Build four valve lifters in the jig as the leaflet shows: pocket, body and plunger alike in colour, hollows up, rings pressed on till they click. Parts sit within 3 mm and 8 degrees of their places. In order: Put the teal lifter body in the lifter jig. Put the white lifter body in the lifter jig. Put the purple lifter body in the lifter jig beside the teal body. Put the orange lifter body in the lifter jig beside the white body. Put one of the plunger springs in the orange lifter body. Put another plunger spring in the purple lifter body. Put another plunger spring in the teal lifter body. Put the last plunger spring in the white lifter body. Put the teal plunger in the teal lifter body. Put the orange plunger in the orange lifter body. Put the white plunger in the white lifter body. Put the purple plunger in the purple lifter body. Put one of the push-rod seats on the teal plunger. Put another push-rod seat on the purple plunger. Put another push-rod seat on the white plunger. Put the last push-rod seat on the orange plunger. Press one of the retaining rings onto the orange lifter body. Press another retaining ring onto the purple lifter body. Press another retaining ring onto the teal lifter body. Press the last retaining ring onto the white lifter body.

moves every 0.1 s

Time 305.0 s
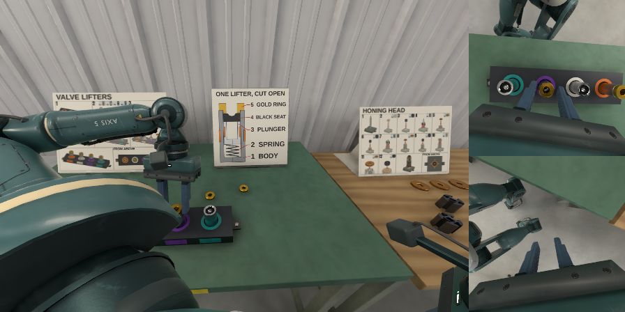C533 R563584261502600500578498562030e621537214 L465579309495594465401500512040e395534309 E542533

L502496501
L506489505500501500500
L515489513501501500500
L526498523502501500500
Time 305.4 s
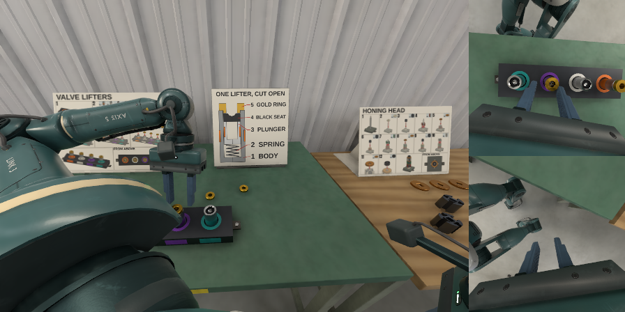C533 R563584261502600500578498562030e621537214 L469576313495594466401499513040e398537315 E542533

L536508529502501500512
L542515530502500500500
L544517531503500500500
L543516533503500500500
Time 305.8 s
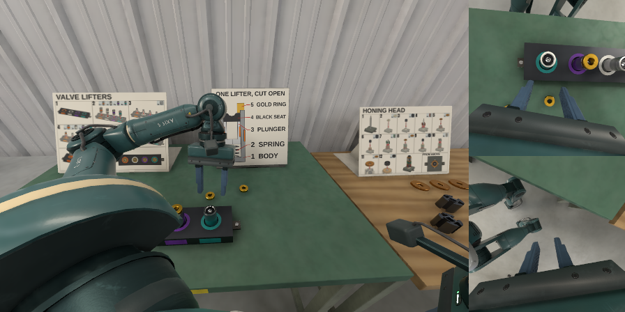C533 R563584260502600500578498562030e621537214 L484581325495595469401499513052e416550333 E542533

L543514534503499499500e544515524
L542513535503499499500e538504519
L538511533503500499500e536495516
L532509528503500499500e530493512
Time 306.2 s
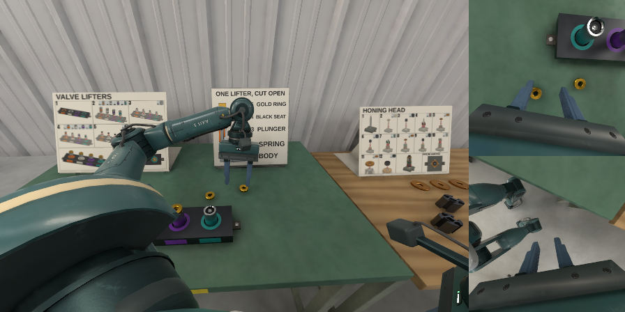C533 R563583261502600500578498562030e621537214 L502586339495596471401499513052e433553342 E542533

L522506519e519496507
L510503509
hold
hold
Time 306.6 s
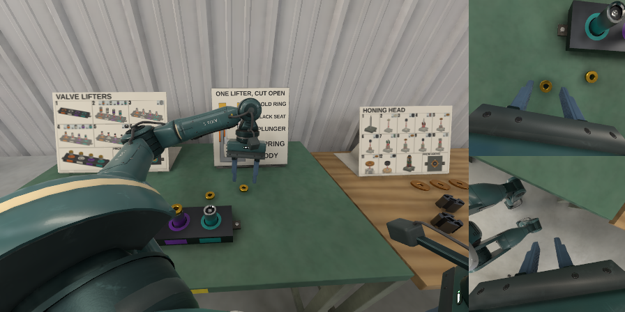C533 R563583261502600500578498562030e621537214 L508587344496596473401499512052e438552344 E542533

hold
L500508500
L500515500501500500494
L499518500
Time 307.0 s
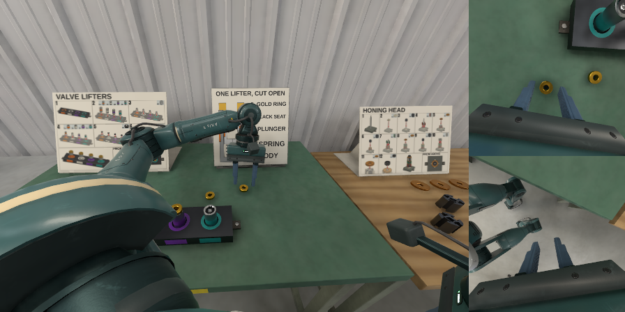C533 R563583261502600500578499562030e621537214 L508591344496597474401499512046e438553343 E542533

L499516500500500500493
L500512500
L500507501
L500503500
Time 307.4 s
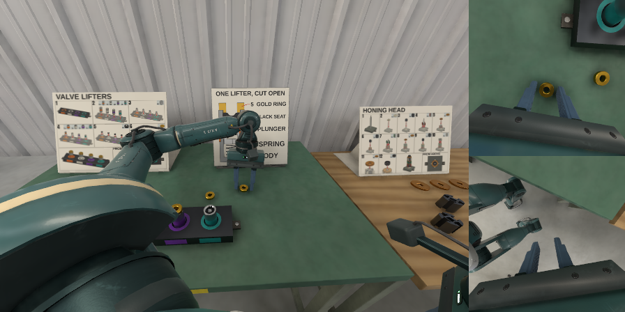C533 R563583261502600500578499562030e621537214 L507596344496596474401499512039e437555343 E542533

hold
L500501500
L500500500500500500461
L500500500
hold
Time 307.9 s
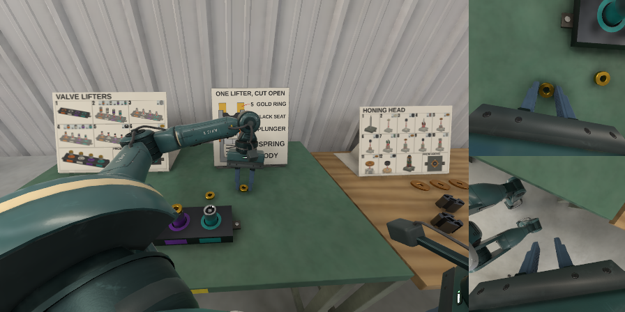C533 R563583261502600500578499562030e621537214 L507596344496596474401499512029e437555343 E542533

hold
hold
hold
L498490497
L494480492
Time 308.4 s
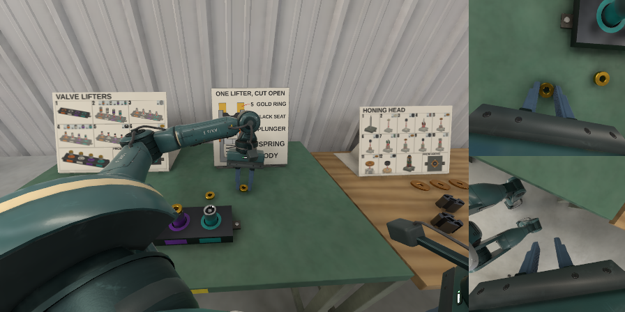C533 R563583260502600500578499562030e621537214 L507595343496596474401499512028e437554343 E542533

L486477482
L478479473
L473479467
L472477465
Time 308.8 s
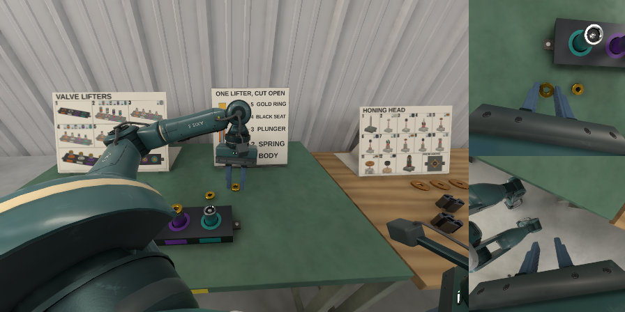C533 R563583261502600500578499562030e621537214 L501586335496597474401499512028e428551340 E542533

L472476464
L473476465
L477480470
L482485477
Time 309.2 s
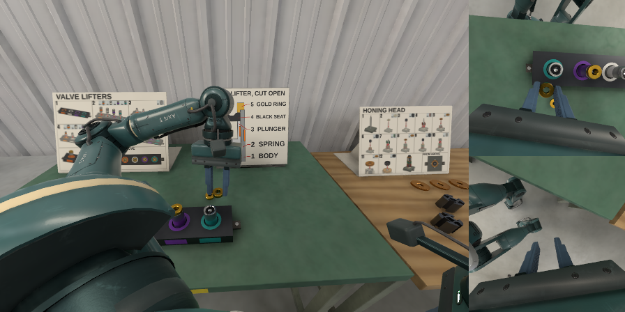C533 R563583261502600500578499562030e621537214 L488576319496597475401500512028e419546335 E542533

L490491487
hold
hold
hold
